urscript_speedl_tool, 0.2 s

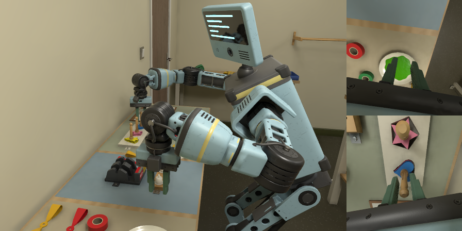R -161 508 1356, 0 100 0, -100 0 -6, 25. L -31 441 632, 1 100 -1, 97 -1 -26, 29. Base. Camera 575, 1 34 94, 100 -2 0

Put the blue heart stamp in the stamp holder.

speedl(in_tool([0.000, 0.000, 0.000, 0.00, 0.00, 0.00]), a=5) # right
rq_move(184) # right
speedl(in_tool([0.000, 0.000, 0.000, 0.00, 0.00, 0.00]), a=5) # left
rq_move(187) # left
set_base([0.000, 0.000, 0.00])
